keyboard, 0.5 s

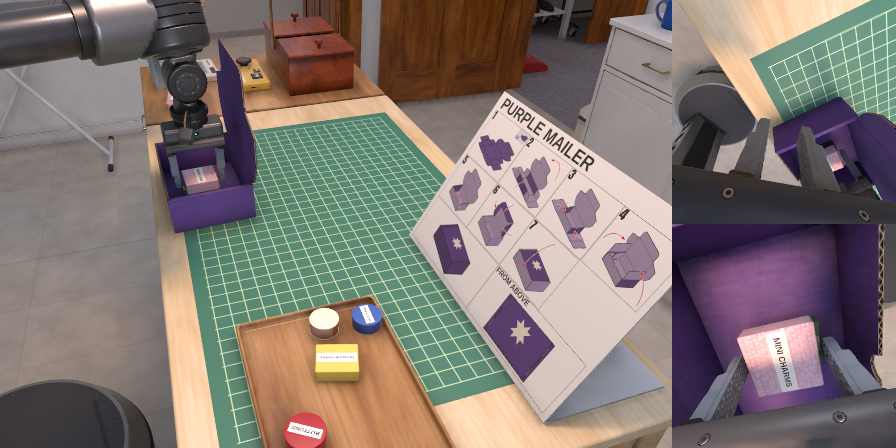R -275 579 974, 0 100 0, -93 0 -36, 76. L -370 462 1178, 11 97 -19, 94 -17 -31, 29. Base. Camera 624, 0 58 81, 100 0 0

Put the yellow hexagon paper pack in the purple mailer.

R> d1 r39 s3
